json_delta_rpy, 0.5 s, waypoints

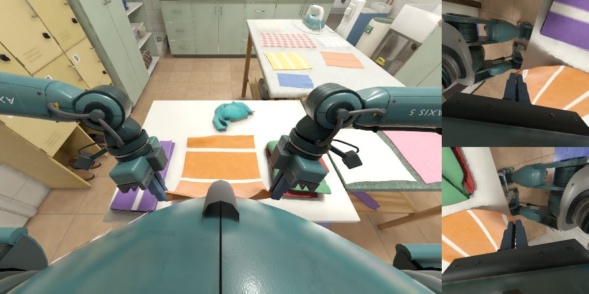R 252 -126 982, -29 23 -93, -95 0 30, 4. L 249 133 981, -30 -23 -93, 95 -1 -30, 3. Base. Head 0 52. Camera 105 0 1335, 62 0 -78, 0 -100 0

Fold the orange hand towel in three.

{"right": {"position": {"x": -25.8, "y": 0.5, "z": -25.8}, "rotation": {"roll": -0.6, "pitch": 7.2, "yaw": 0.0}, "grip": 0.00}, "left": {"position": {"x": -26.1, "y": 1.5, "z": -25.7}, "rotation": {"roll": 0.4, "pitch": 6.7, "yaw": 0.0}, "grip": 0.00}}
